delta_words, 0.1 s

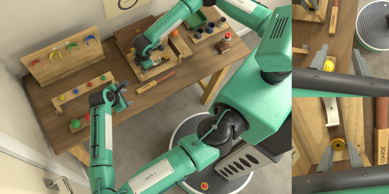R -8 1222 677, 1 100 0, 50 0 -87, 30. L -78 1100 466, 41 82 40, 49 18 -86, 50. Base. Camera 1261, 0 92 39, 100 0 0

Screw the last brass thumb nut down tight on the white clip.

R right 13 up 1 away 5 tipaway 0 L right 2 up 1 away 1 tipaway 0 B500500500
